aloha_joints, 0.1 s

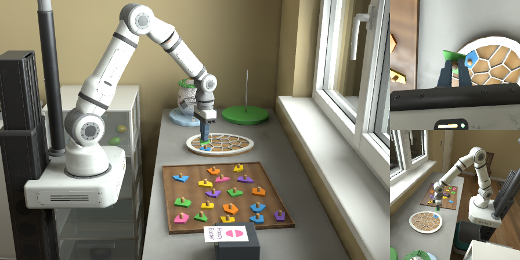R joints -29 26 113 0 41 6, 477 233 86, 0 -1 -100, -40 92 0, 11. Torso joints 409. Camera 407 -1610 809, 2 94 -35, 100 -2 0
[-0.511, 0.448, 1.978, -0.007, 0.721, 0.104, 0.10, 0.409]

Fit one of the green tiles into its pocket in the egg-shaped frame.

[-0.560, 0.509, 1.871, -0.001, 0.764, -0.166, 0.00, 0.409]
